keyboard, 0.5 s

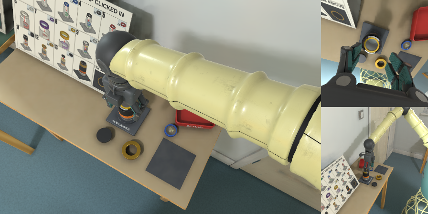R -50 591 266, 0 100 0, 89 0 -46, 72. Camera 1460, 7 91 41, 100 -8 0

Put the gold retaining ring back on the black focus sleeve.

> d10 f45 s82
